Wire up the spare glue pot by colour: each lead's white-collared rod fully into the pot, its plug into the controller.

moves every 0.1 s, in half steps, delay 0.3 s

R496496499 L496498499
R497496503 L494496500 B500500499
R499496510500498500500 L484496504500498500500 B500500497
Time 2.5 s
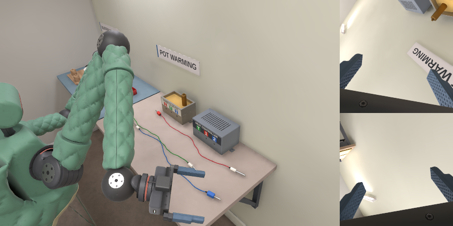C536 R516635341598519490513484598110e445573457 L412658618588514454537543583110e290737589

R504498518 L477496508 B500500493
R507496527500496500500 L468498512500496500500 B500500490
R511496536500494500500 L461498514500494500500 B500500487
R513496543501494498500 L452496518501494498500 B500500484
R516496548501492498500 L447496521501494498500 B500500482
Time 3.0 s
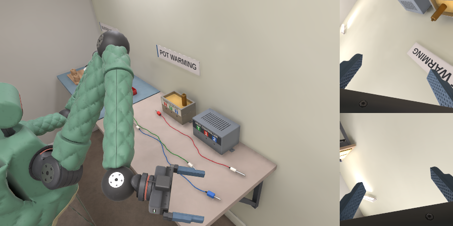C536 R516635341598519490513484598110e445573457 L411658618588514454537543583110e290737590

R518498555500492500500 L441498526500492500500 B500500480
R518496557500492500500 L441498526500492500500e465508501 B500500479
R519498561500490500500 L437496527500490500500e463508500 B500500478
R521496560500490500500 L437496527500490500500e461508500 B500500478
R520498557500492500500 L437496527500492500500 B500500479
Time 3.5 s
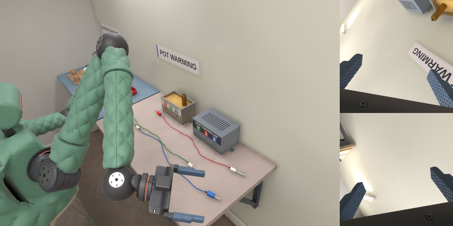C536 R516635341598518490513484598110e443575458 L411658618588514454537543583110e289739592

R518498557500492500500 L442498524500494500500 B500500479
R519498553500492500500 L444496522500492500500 B500500480
R518496548500492500500 L449498519500492500500 B500500481
R514498539500494500500 L458498518500494500500 B500500484
R512498532500494500500 L465496513500496500500 B500500487
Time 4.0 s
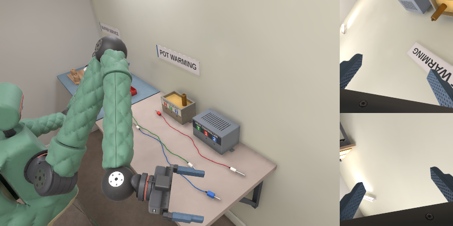C536 R515635341598518490513484598110e441578459 L411658618588514454537543583110e290741595

R510500523 L473496509500496500500 B500500491
R507498514 L482498506 B500500494
R502498507500498500500 B500500496
L496496499
hold
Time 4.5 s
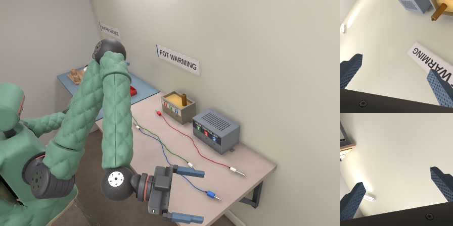C536 R515635341598519490513484598110e440581459 L411658618588514454536543583110e290742596

hold
R499500498500500500460 L499498496500500500460
R503500505497506495460 L503500495503502503460
R507502512495512488460 L510504494507502506460
R510504523490518483461 L514510493511504507500
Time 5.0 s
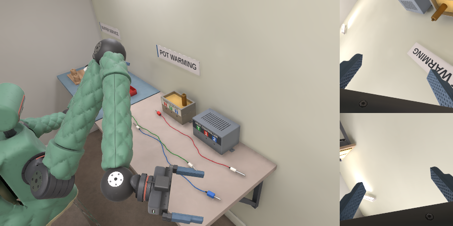C536 R515635341598519490513484598110e440581459 L412658618587514454537543582110e291742597

R513508530487520478500 L519516493512504507460
R513510535486522475500 L521518491512504509476
R513512537482522474500 L522518487514506510500
R512516539480520476500 L521520485514506510500
R512518539478518475500 L520522487513506512500
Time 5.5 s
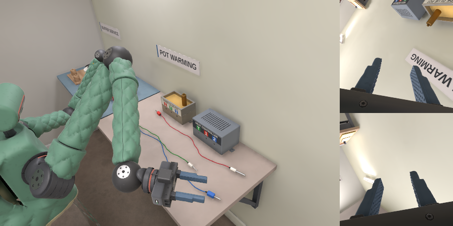C536 R518636347597503476524490596046e442593473 L415662617585523452537538585046e292739598

R512518540476518475500 L520522487515506512500
R512518540473516476500 L520522489514506510500
R512518540471512478500 L520524489514506510500
R514520541470510480500 L518524488514504510500
R513524543468510479500 L518524486516506510500
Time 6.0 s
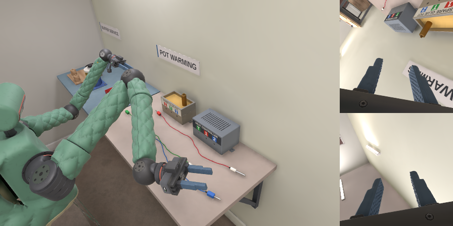C536 R521641359589475461541502591046e446629497 L421669615579538452539531587046e295734600

R511524542468508481500e479676534 L517524490516506510500
R513524545467506485500 L519524491513506512500
R513524545467504485500 L517526490513506512500
R512526547464502486500 L517526490514504510500
R515526545463502490500 L517524490514504510500
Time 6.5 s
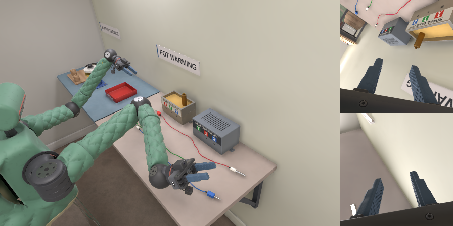C536 R525647372579449465550520584046e446676509 L426676613572551453541523588046e298730601

R515526545463500492500e473628486 L517524490514506510500
R512530547461500492500e475616479 L517526490514506510500
R512530547462498494500e475604477 L517528492514506510500
R515530545463498498500e476594475 L517526492514506510500
R516534548461496500500e479588471 L517526492515506512500
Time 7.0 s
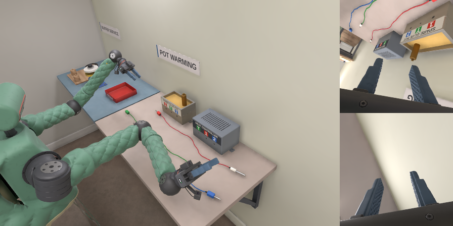C536 R529655386572433485555542572046e442714506 L431685611564564457544516589046e301726602

R514534547462496502500 L517526492513504512500
R512532540466496503500 L514524493512504509500
R511528536470496502500 L510520494512504507500
R508520525479498503500 L507512496509504506500e524498496
R506512516485498502500 L505508495505504503500
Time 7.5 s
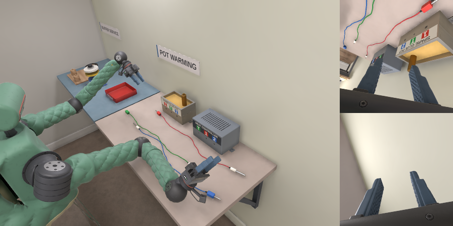C536 R532664400572432511553565555046e438738498 L436693610555575463547509588046e305723603

R502500501500500500500 L497496497499498498500
hold
hold
hold
hold
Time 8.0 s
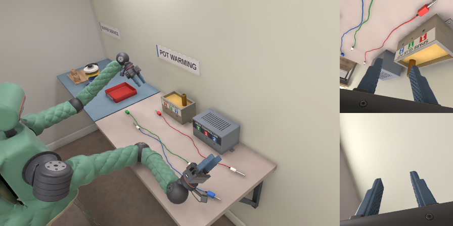C536 R534666403572433518552570549046e436745495 L437695610553578465548507588046e307722603

R499498498e493490511
Re497474518
Re500462523
Re499466520
hold
hold
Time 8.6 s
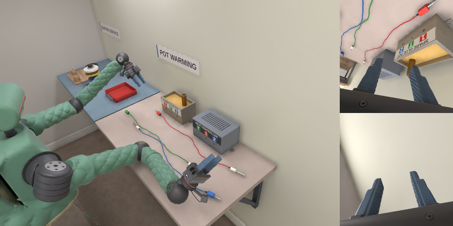C536 R534667404572433518552570549046e436743496 L437695610553577465547507588046e306723603

hold
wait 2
R499496498
R499490498e490494506 Le511496497
R499486496e490488506 Le509492496
R499482496e490482506 L499498498e507490496
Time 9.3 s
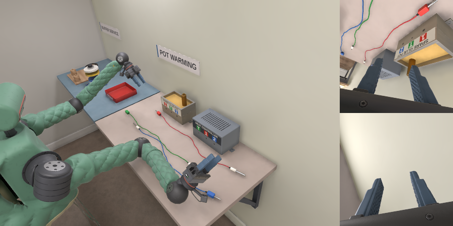C536 R533667404572433518552570549046e437738498 L437695610553577465548507588046e306723603

R499480496e490482506 Le505492495
R499474496e490476506 Le506488493
R501470496e490472506 Le503486495
R501468496e490470506 Le504484493
R499464498e490468506 Le504484493
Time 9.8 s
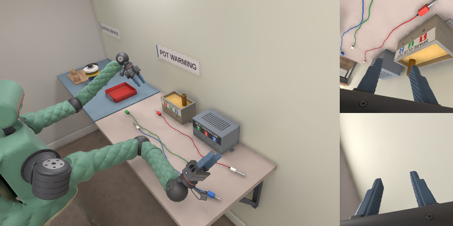C536 R533663404572433518552570549046e437734498 L437695610553577465548507588046e305721602

R499460498e490464506 L501498496e505482491
R499460496e490460506 Le503480490
R499458496e490458506 Le503478490
R499456496e490458506 Le503478490
R499456496e492458506 Le503478490
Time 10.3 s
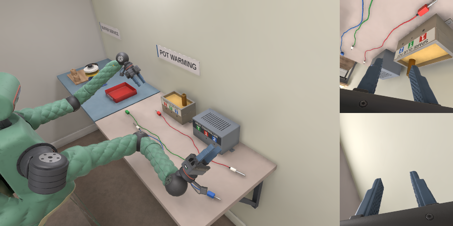C536 R533653404572433518552570549046e437725498 L437695610553578465548507588046e303717601

R501454496e492458506 Le505478491
R501452496e492458506 L499496498e505478491
R499454496e492458506 Le505478491
R499458496e490460506 Le505478491
R499458496e490460506 Le506476491
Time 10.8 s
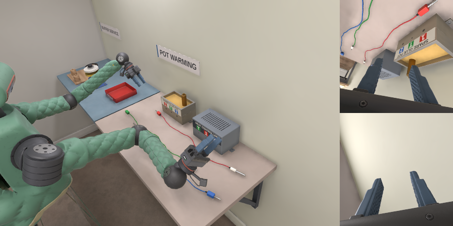C536 R533643404572433518552570549046e438714498 L437695610553577465548507588046e300711599

R499458496e490460506 Le506476491
R499462496e490462506 L499496498502500501500e506476491
R501462496e488462505 Le509476490
R501468496e488466505 Le509478490
R499470496e488470505 Le508480492
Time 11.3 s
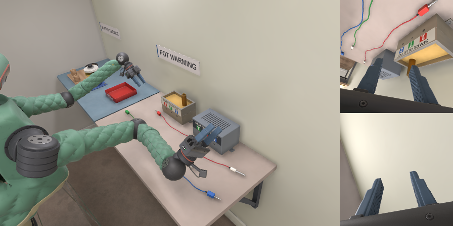C536 R533630404572433518552570549046e438702498 L437695610553577465548507588046e297705597

R499474496e490476506 Le510484494
R499478496e490480506 Le512488495
R501482496e490486508
R501486496e490488506 L501494496
R499490496e492492506
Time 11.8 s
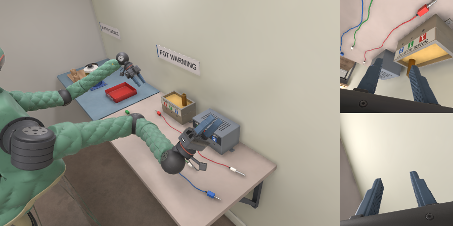C536 R533622404572433518552570549046e437694498 L437695610553578466548507588046e295699595

hold
L499496498
hold
hold
hold
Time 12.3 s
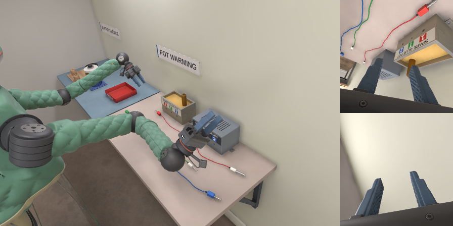C536 R533619404572433518552570549046e438691498 L437695610553578466548507588046e295698594

Re486518498
Re482544483
Re478564473
Re477568469
Re476566467
Re477564463
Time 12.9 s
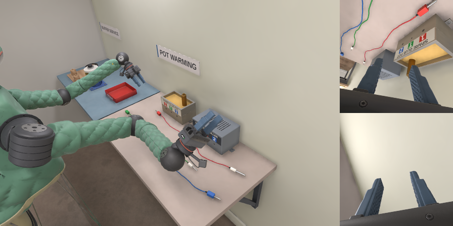C536 R533619404572434518552570549046e437695496 L437695610553578466548506588046e294698594

Re477562461
Re478560459
Re479560455
Re479558453
Re481554454
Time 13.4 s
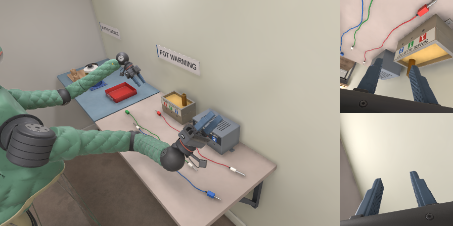C536 R533619404572434518552570549046e433713485 L437695610553578466548506588046e294698594

Re482552450
Re482552445
Re482550443
Re484546444
Re485544442
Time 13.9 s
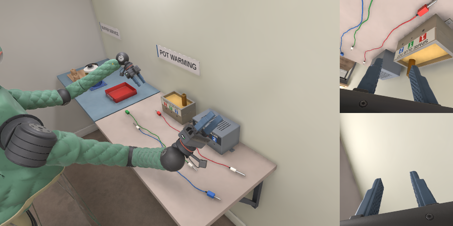C536 R533619404572433518552570549046e429728471 L437695610553578466548507588046e295698594

R501502502498500501500e487538449 L501498496
R507512514492500508500e486522474 L505502495505502503500
R511526530483500516500e484508498 L510508494509504506500
R515540543476502520500e480506507 L514514493512506509500
R518552550473502524500 L517524492514506510500
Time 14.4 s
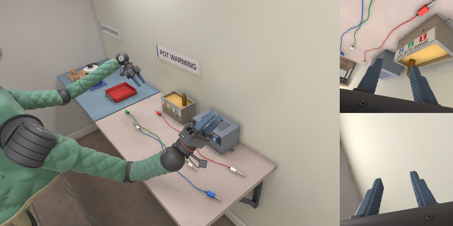C536 R534620404573435519551572548046e426741454 L437695609552578466548506588046e295698594

R519562551472502526500 L519524493516504510500
R518568550472500528500 L517524492516504510500
R518572548472500528500 L515526492516506510500
R517572544472502526500 L514526493516506510500
R517574546472502528500e473502516 L516528494516506510500
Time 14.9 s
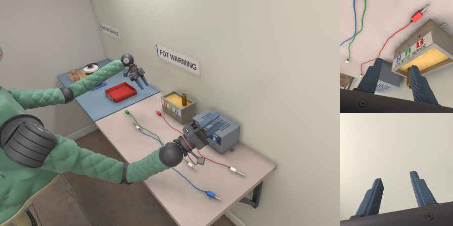C536 R539634418585458530534590528046e421744454 L442701608543586474551500586046e300695595

R515576543472500528500e477500517 L516528494516506510500
R513574543472500526500 L514528495516504510500
R512576540472502526500 L512528495514504510500
R512576540472502528500 L512528493514506510500
R513576537472502528500 L512528493516506510500
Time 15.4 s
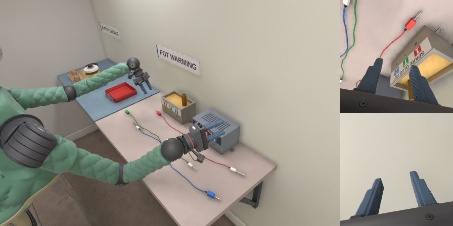C536 R544655431593489536510599502046e414746455 L447710607533593485557493582046e307692595

R513578537472500528500 L514528493516506510500
R511578536472500526500 L514528495516506510500
R509578536472502528500 L512528495516506510500
R508576533472502528500 L512528495516504510500
R508576533472502526500 L511528497516504510500
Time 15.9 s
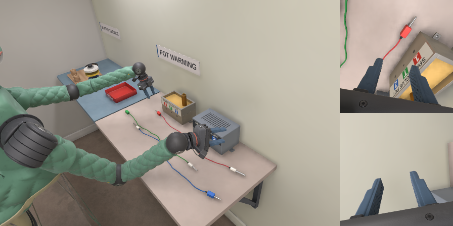C536 R548677442592522533485596476046e409747456 L450719606523597497562488578046e313690595

R508576533472502526500 L509528496514506510500
R508576533472502526500 L509528496514506510500
R508578533472500528500 L511528497516506510500e540504484
R506578531474500528500 L511528497516506510500
R507576529472502528500 L510530494516506510500
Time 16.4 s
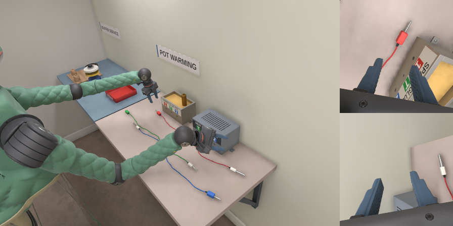C536 R551699452583552521462580453046e407747457 L454728606514599510567483572046e320689594

R507576529472502526500 L509528496516504510500
R505574528472502526500 L509528496514504510500
R503574528472502526500 L509528496514506510500
R503574526472502526500e527492499 L509528496516506509500
R503574526472500526500e532490498 L507526498516506509500
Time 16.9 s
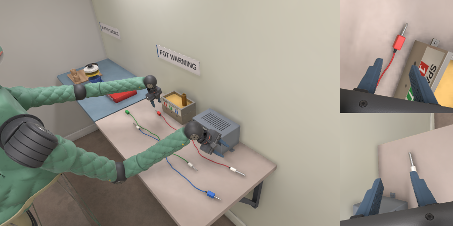C536 R553721461567575504444553436046e409746459 L457737605505597524572480566046e327689591

R502570523474500526500e535486501 L507526498516506510500
R501560521474502526500e535480509 L505522497514504510500
R500548515475502522500e531476523 L502518499512504509500
R497532510481502518500 L500512500511504507500
R497518505489500511500 L501506498507504504500
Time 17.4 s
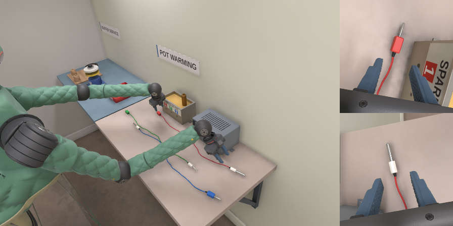C536 R555742468546587481434519427046e414744458 L460745605497593537578478559046e334688588

R498508501494500507500
R496504501497500503500 L496498499502500501500
hold
L498498499
hold
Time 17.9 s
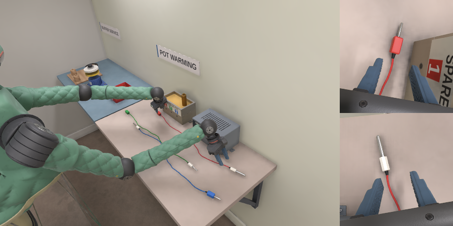C536 R555749470535589469433501426046e418741461 L461748605494590544581479555046e337688587

hold
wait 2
R497494497 L494494498
R495492497
hold
hold
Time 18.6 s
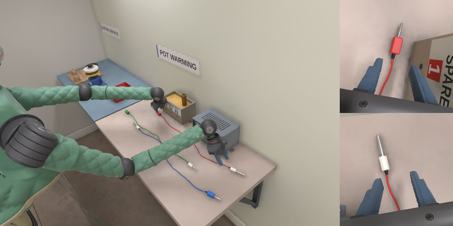C536 R555750470534589469433500426046e418741461 L461748605494590544580478555046e337688587

hold
R510500501500500500487 L490512516499502502485
R523506500 L483530531497504505500
R532512496500498500500 L479548538496504507500
R536520495500496500500 L482556535496504507500
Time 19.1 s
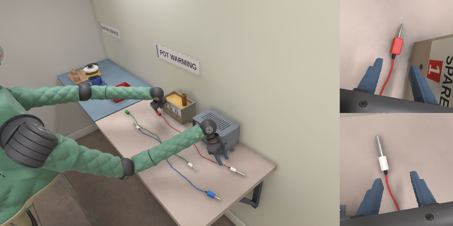C536 R555749470534589469433500426046e418741461 L461748605494590544581478555046e337688587

R536530495 L487548525497504505500
R529538493500498500500 L491530516497504503500
R519538493 L495516509
R510530492500498500500 L495508503500502500494
R503522495500496500500 L496502501
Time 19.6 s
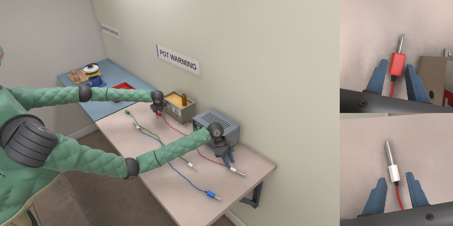C536 R564756469534589469434500425033e425739459 L457761614490591541584486553031e336690586

R501514496
R501508498
hold
R498498499 L498498499
R496496499501500498467 L498498499500500500475
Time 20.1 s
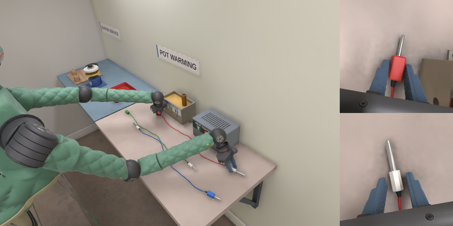C536 R567764468535589470435499424033e426740456 L456763615490591541584486552025e336691586

R496496499
hold
hold
hold
hold
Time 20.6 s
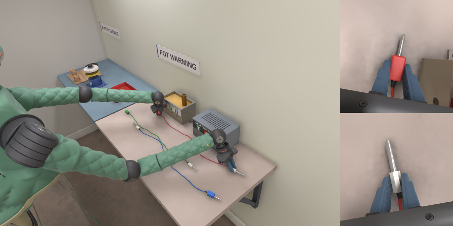C536 R567764468535589470435500424017e426740456 L457764615490591541584486552021e337691586

R498472499 L496472499
R498450499500498500500 L497448497
R496446501500492500500 L503428488500508500500e512480503
R494456498500484500500 L510420472499518502500e514478504
R495458497500478500500 L522420450499524502500e522474502
R493458496500474500500 L531430432501530504500e532476496
R491456495500472500500 L538444419501532504500
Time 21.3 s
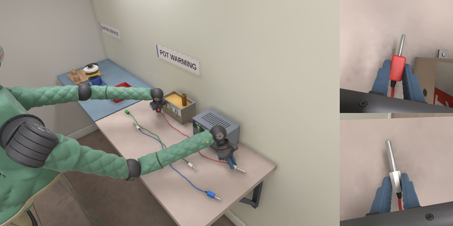C536 R568758468536589471437500423017e427739457 L457757615490591541585486551020e335687588

R489458495500470500500 L542454412499532504500
R488460493500470500500 L543464410499532504500
R484462491500472500500 L541470410501532502500
R482460491500472500500 L543472408501532502500e549498472
R480458490500470500500 L543478408499532502500
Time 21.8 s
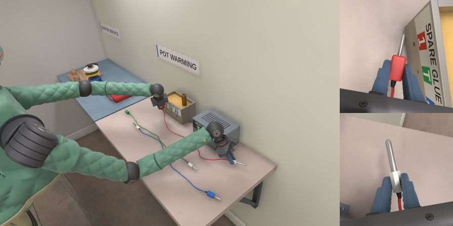C536 R566747467542589480456500410017e426741453 L465739598499590543596488527020e340681589

R480462488500470500500 L544484406499532502500
R480464488500472500500 L546486407501532502500
R478462490500472500500 L548490405499532504500
R478464490500472500500 L548492407499532504500e557500457
R476464487500470500500 L548494405499532502500e558504453
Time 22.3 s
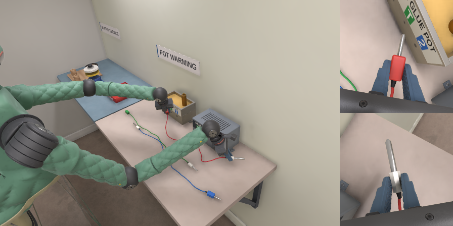C536 R561737464546589493486500401017e425745448 L479732570510590542599491494020e351678583

R476462487500470500500 L548498407501532502500e559502452
R476464487502472501500 L549502412501532502500e559498450
R475464487502472501500 L554506409499532502500e561500444
R476464487500472500500 L555510411499532502500e560502439
R476464487500470500500 L556516414499532502500e559506435
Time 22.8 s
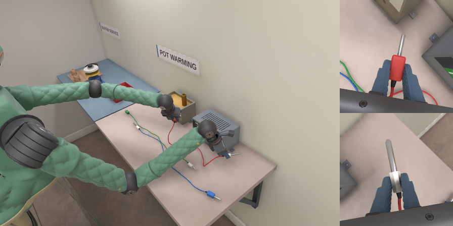C536 R556728461546589506513499401017e426747441 L493731545519590538593495464020e365676573

R476464489500470500500 L557524418501532502500e558508431
R476464489500472500500 L560532425501532502500e557510426
R478466490500472500500 L554536444499532502500
R481470493500474500500 L544536466499528502500
R486478496500480500500 L530530489500522500500
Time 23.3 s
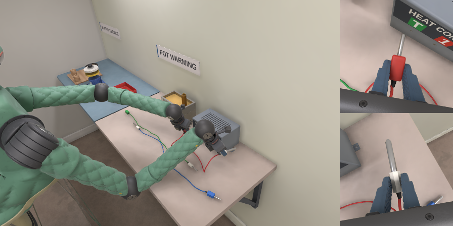C536 R551720458543589517537500407017e428748435 L507735523526591532580498441020e380676559

R490482499500486500500 L516522500500516500500
R492488500500490500500 L507514504500510500500
R494492498 L504504501500506500500
L502500501
hold
